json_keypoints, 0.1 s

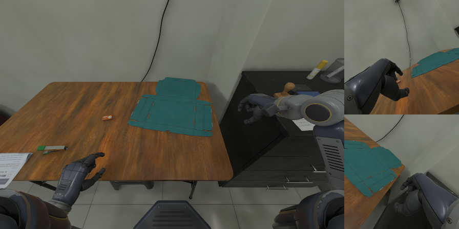R 447 -289 171, 16 12 -98, 97 16 18, 26, tips 14 18 124, 15 75 125, 6 44 74, -10 40 66, -22 39 60. L 277 249 104, 70 -20 -68, -69 0 -72, 25, tips 15 -19 124, 15 -75 125, 6 -44 74, -10 -40 66, -21 -39 59. Base. Head 0 48. Camera 110 -1 548, 67 0 -74, 0 -100 0
{"right": {"points": [427.7, -303.4, 288.2, 424.2, -293.0, 166.5, 469.0, -285.5, 174.6], "thumb": [14.4, 18.4, 123.9], "index": [14.9, 75.4, 125.3], "middle": [6.0, 43.8, 74.2], "ring": [-9.8, 40.1, 66.0], "little": [-21.6, 39.2, 59.5]}, "left": {"points": [192.4, 273.2, 185.6, 261.3, 248.8, 87.9, 292.4, 248.6, 120.2], "thumb": [14.9, -19.2, 124.2], "index": [15.2, -74.6, 125.1], "middle": [6.3, -43.5, 74.4], "ring": [-9.5, -40.5, 65.7], "little": [-21.0, -39.5, 59.3]}, "base": [0.0, 0.0, 0.000], "head": [0.001, 0.838]}

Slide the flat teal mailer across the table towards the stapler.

{"right": {"points": [427.7, -303.5, 288.1, 424.1, -293.1, 166.4, 469.1, -285.6, 174.5], "thumb": [14.3, 17.8, 124.1], "index": [14.8, 75.4, 125.2], "middle": [5.7, 44.0, 73.8], "ring": [-9.8, 40.0, 66.0], "little": [-21.5, 39.5, 58.9]}, "left": {"points": [192.7, 273.0, 205.2, 261.9, 248.2, 107.7, 292.8, 248.1, 140.0], "thumb": [14.9, -19.1, 124.4], "index": [15.2, -74.5, 125.0], "middle": [6.3, -43.1, 74.1], "ring": [-9.6, -40.5, 65.9], "little": [-20.8, -39.5, 59.3]}, "head": [-0.002, 0.839]}
